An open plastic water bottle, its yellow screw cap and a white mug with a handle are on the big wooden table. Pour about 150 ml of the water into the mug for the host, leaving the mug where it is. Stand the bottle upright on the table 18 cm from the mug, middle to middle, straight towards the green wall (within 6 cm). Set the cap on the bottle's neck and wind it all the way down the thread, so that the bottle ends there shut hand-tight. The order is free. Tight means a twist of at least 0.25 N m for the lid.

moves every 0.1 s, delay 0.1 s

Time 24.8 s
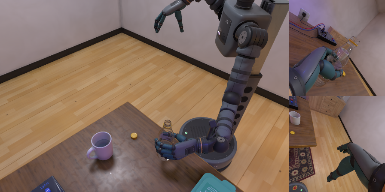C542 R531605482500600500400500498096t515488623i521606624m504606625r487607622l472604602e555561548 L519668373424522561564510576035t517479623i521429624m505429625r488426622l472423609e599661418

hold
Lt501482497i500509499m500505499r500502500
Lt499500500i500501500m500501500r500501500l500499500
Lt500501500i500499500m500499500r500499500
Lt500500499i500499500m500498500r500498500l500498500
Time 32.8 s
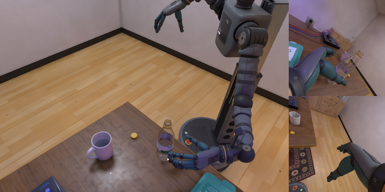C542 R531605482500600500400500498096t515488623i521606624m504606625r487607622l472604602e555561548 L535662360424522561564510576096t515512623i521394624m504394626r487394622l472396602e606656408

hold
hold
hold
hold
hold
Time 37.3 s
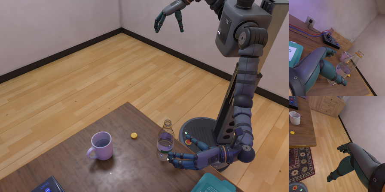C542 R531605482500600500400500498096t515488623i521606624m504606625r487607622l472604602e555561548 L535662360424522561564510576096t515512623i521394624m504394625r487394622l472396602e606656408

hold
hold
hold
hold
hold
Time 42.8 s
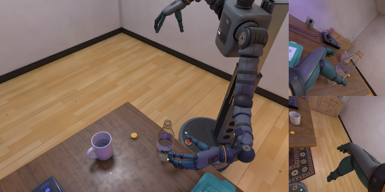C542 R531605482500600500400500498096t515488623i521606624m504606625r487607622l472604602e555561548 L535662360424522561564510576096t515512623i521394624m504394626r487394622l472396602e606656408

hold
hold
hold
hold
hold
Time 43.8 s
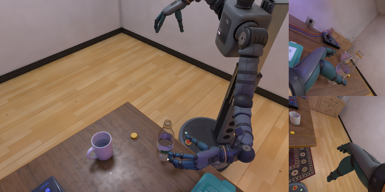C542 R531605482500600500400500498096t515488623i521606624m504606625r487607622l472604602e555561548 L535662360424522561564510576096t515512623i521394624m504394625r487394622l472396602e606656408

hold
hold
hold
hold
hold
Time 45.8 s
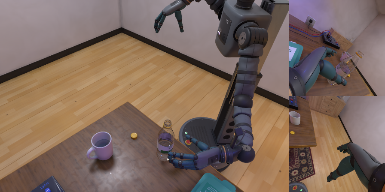C542 R531605482500600500400500498096t515488623i521606624m504606625r487607622l472604602e555561548 L535662360424522561564510576096t515512623i521394624m504394626r487394622l472396602e606656408

hold
hold
hold
hold
hold
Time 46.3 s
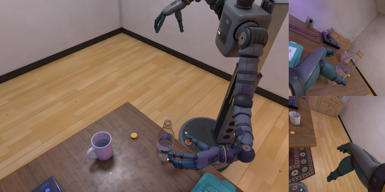C542 R531605482500600500400500498096t515488623i521606624m504606625r487607622l472604602e555561548 L535662360424522561564510576096t515512623i521394624m504394626r487394622l472396602e606656408

hold
hold
hold
hold
hold
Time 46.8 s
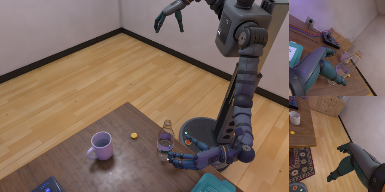C542 R531605482500600500400500498096t515488623i521606624m504606625r487607622l472604602e555561548 L535662360424522561564510576096t515512623i521394624m504394625r487394622l472396602e606656408

hold
hold
hold
Li501500500
Lr500515501l500504502
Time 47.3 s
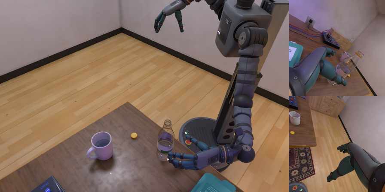C542 R531605482500600500400500498096t515488623i521606624m504606625r487607622l472604602e555561548 L535662360424522561564510576096t515512623i521394624m504394626r487394622l472396602e606656408

Li502500500m501500500r501544492l501527506
Li502500500m502500500r502562465l506557491
Lr503547448l507558462
Lr502520459l503533454
Ll501506468
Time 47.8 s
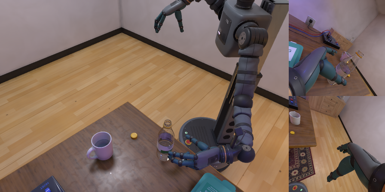C542 R531605482500600500400500498096t515488623i521606624m504606625r487607622l472604602e555561548 L535662360424522561564510576096t515512623i523394624m506394626r490460574l479463573e606656408

Ll500499488
Lr500499495l501499496
hold
Lr500500498l500500499
Lr500500499
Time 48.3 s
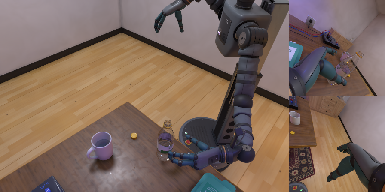C542 R531605482500600500400500498096t515488623i521606624m504606625r487607622l472604602e555561548 L535662360424522561564510576096t515512623i523394624m506394626r490460567l479461560e606656408

hold
hold
hold
L499488497498501498500t500491501i500509501m500505500
L499473497495502496500m500511500
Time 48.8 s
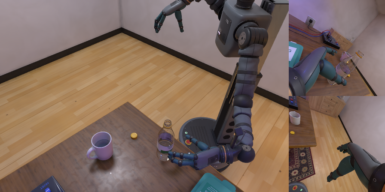C542 R531605482500600500400500498096t515488623i521606624m504606625r487607622l472604602e555561548 L535659360425524561565510575096t515510623i523397625m506395625r490460566l479461560e607656408

L498463498493502494500t500492501i500507501m500511500
L496457500492503493500t500494500i500505500m500504500
L492453503490504491500t500495500i500505500m500505500
L488454505489504490500t500495500m500505500
L484460508488504490500t500496500i501504500e499482481
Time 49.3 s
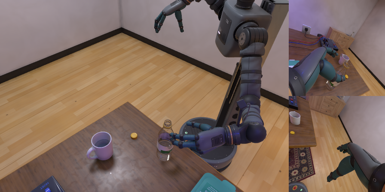C542 R531605482500600500400500498096t515488623i521606624m504606625r487607622l472604602e555561548 L533638361433543560570513570077t515499624i523408625m506407625r490460566l479461560e609651401

L481467510487504490500t500495500i500502500m500501499
L478475513487504489500t501484500i500508500m500506499r500500498l500500498
L475483515487504489500t500496500i500504500m500505500r500501500l501500500
L472491517488504490500t500494500i500504500m500505500r500500499
L471499518488504490500t500505500i501500500m500501501r500500501l500500501
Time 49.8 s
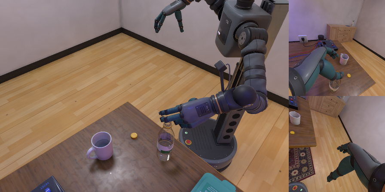C542 R531605482499600500400499498096t515488623i521606624m504606625r487607622l472604602e555561548 L521623370451572549579513560059t515488624i524415625m506415625r490460565l479461559e605635388

L470507519487504489500i501500500
L469513519487504489500t500504500i500499500
L468520520488504490500i499500500
L468526520488504490500
L469533519488504490500
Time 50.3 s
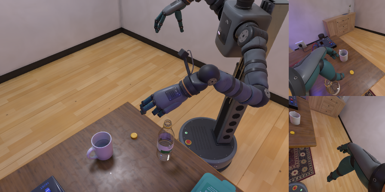C542 R531605482499600500400499498096t515488623i521606624m504606625r487607622l472604602e555561548 L508630380470589533585510552062t515492624i524414625m506415626r490460566l479461560e600625384

L471538518488503490500
L473542517488503490500
L476543515488504491500
L480545512489504491500
L483546510489503491500
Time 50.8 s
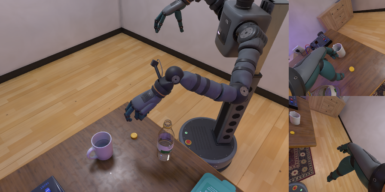C542 R531605482499600500400499498096t515488623i521606624m504606625r487607622l472604602e555561548 L495652389490599512590504544062t515492624i523415625m506415626r490460566l479461560e585628390

L485545508491502493500
L489543506494502496500
L492539503497501498500
L495535501
L496529499
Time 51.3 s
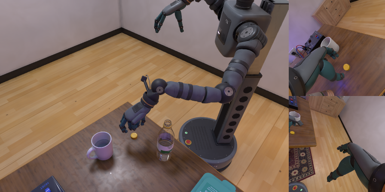C542 R531605482500600500400500498096t515488623i521606624m504606625r487607622l472604602e556561548 L490676393500600500591500540062t515492624i523415625m506415626r490460566l479461560e578635399

L497523499
L498514499
hold
hold
hold
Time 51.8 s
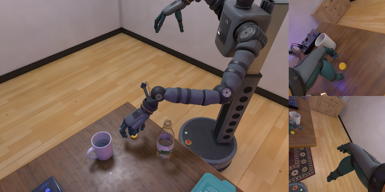C542 R531605482500600500400500498096t515488623i521606624m504606625r487607622l472604602e556561548 L490682393500600500591500540062t515492624i523415625m506415626r490460566l479461560e578637400

hold
L497506498t500499500
L497510498t500495500i500502500m500503499r500500499l500500499
L497512499t500498500r499500500l501500500
L498513498t500497500
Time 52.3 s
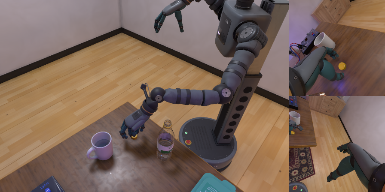C542 R531605482500600500400500498096t515488623i521606624m504606625r487607622l472604602e555561548 L490685393500600500591500540057t515489624i523416625m506417625r490460565l479461559e578638401

L498513498t500492500i500505500m500504500r500500499l500500499
L497512499t500497500r501500500l500499500
L497511499t500497500i500502500m500502500l500499500
L498510498t500501500i500501500r500500501l500500501
hold
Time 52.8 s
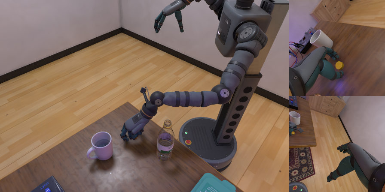C542 R531605482500600500400500498096t515488623i521606624m504606625r487607622l472604602e555561548 L490690393500600500591500540049t515485624i523420625m506420625r491460566l479460559e577639403

hold
Lt500498500i500503500m500502500
Lt500496500i500505500m500504500
hold
Lt499496500i500505500m500504501
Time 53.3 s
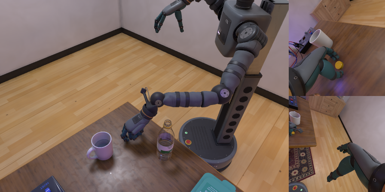C542 R531605482500600500400500498096t515488623i521606624m504606625r487607622l472604602e555561548 L490690393500600500591500540044t516482625i523424625m506424625r490460566l478461560e578639402

Lt499496500i500505500m500504501
Lt499496500i500505500m500505500
Lt500495500i500505500m500506500
Lt500495500i500505500m500505500
Lt500495500i500505500m500505500
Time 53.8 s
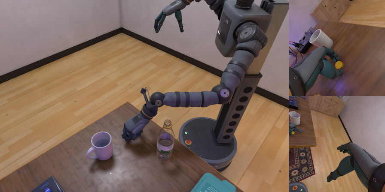C542 R531605482500600500400500498096t515488623i521606624m504606625r487607622l472604602e555561548 L490690393500600500591500540033t515479625i523431625m506430625r490460566l478461560e578639402

L497504498t500494500i500505500m500505500
Lt500494500i500505500m500505500
Lt500498500i500501500m500505500
Lt500498499m500506499
Lt501491498i500504499m500502499
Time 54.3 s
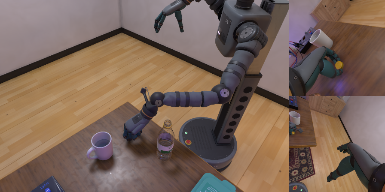C542 R531605482500600500400500498096t515488623i521606624m504606625r487607622l472604602e555561548 L490690393500600500591500540027t515478625i524435626m506437626r490460566l478461560e577639403

Lt501485497i499507498m500503498r500499498l501500498
Lt502479495i499509497m500506497r500500497
Li499509497m500507497r500500497l501500497
Lr500500497
Lr500500497l501500497
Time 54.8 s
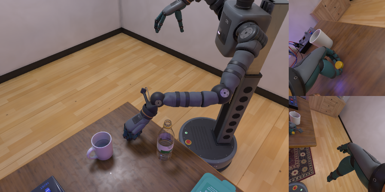C542 R531605482500600500400500498096t515488623i521606624m504606625r487607622l472604602e555561548 L490690393500600500591500540024t515475625i524436625m506437625r490460563l479461557e577639403

Lr500500497
hold
L497502498r500500497l500500498
L497494498
L497483498
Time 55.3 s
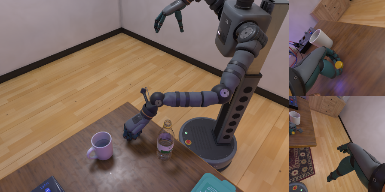C542 R531605482500600500400500498096t515488623i521606624m504606625r487607622l472604602e555561548 L490688393500600500591500540024t515475625i524436625m506437625r491460559l479461553e577639402

L498471498i498509497r499499498l500499498
L499463499501499500500
L500457497501496500500
L501454496500494499500r500498499l500499499
L503453494500493499500
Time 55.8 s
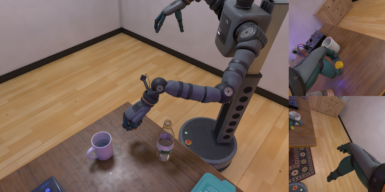C542 R531605482500600500400500498096t515488623i521606624m504606625r487607622l472604602e556561548 L491666393500600500589500545024t515475625i524436625m506437625r490459557l479459551e577633398

L506454493500492500500
L509455490500492500500
L512456488501492499500
L516459485501492499500
L521463483500491500500
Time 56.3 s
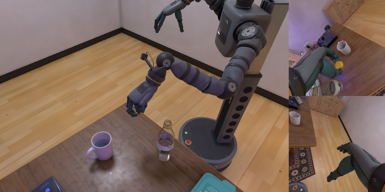C542 R531605482500600500400500498096t515488623i521606624m504606625r487607622l472604602e555561548 L498640387500600500581500559024t515475625i524436625m506437625r490458556l478459551e576624394

L526468479500490500500
L529475476500490499500
L530484475500490499500e523488484
L530494475501490499500
L526504478501490499500
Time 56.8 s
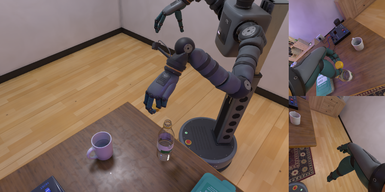C542 R532605482500600500400500497096t515488623i521606624m504606625r487607622l472604602e555561548 L515628375500600500568500574024t515475625i524436625m506437625r490458556l478459551e586618386

L519511483500491500500
L511515488500494500500
L505516493500496499500
L501511496
hold
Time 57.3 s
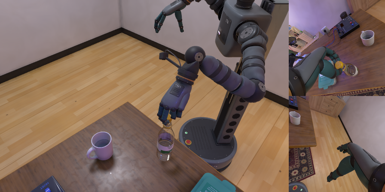C542 R531605482500600500400500498096t515488623i521606624m504606625r487607622l472604602e555561548 L522634370500600500559500581024t515475625i524436625m506437625r490458556l478459551e594619383

hold
hold
hold
hold
L497501499
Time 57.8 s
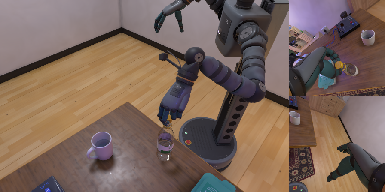C542 R531605482500600500400500498096t515488623i521606624m504606625r487607622l472604602e555561548 L522634370500600500559500581024t515475625i524436625m506437625r490458556l478459551e594619383

hold
hold
hold
L499503498
L500504497
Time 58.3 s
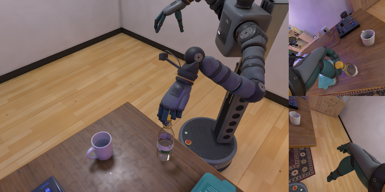C542 R531605482500600500400500498096t515488623i521606624m504606625r487607622l472604602e555561548 L522634370500600500559500581024t515475625i524436625m506437625r490458556l478459551e594619383

L499505497
L498506498
L498506499
L498506499500500501500
L498505498
